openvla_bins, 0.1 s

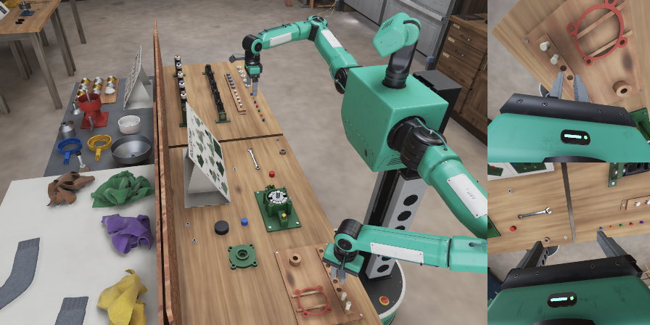R 38 -354 1717, 0 78 62, -22 -61 77, 110. L 301 369 1159, 0 78 62, -86 -32 40, 22. Base. Camera 1083, 1 -78 -62

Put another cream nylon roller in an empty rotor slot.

128 128 128 128 128 128 255 133 135 123 129 130 130 50 128 128 128
